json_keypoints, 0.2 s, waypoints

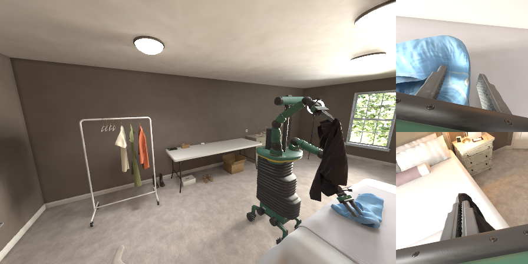R 542 -333 826, 78 -22 -58, -27 -96 0, 4. L 709 -80 36, 73 -18 -66, -24 -97 0, 57. Base. Camera 953 -1691 916, -87 46 -17, 47 88 -2
{"right": {"points": [448.4, -307.0, 895.9, 545.6, -321.6, 826.0, 539.0, -345.1, 825.9]}, "left": {"points": [622.0, -58.2, 115.5, 700.1, -116.8, 36.0, 718.6, -42.6, 36.2]}, "base": [0.0, 0.0, 0.000]}

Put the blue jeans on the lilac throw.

{"right": {"points": [446.7, -306.6, 896.0, 544.4, -321.3, 826.8, 537.8, -344.5, 826.7]}, "left": {"points": [611.5, -54.4, 163.4, 686.1, -125.0, 83.5, 710.3, -27.5, 83.1]}, "base": [0.1, 0.0, 0.000]}
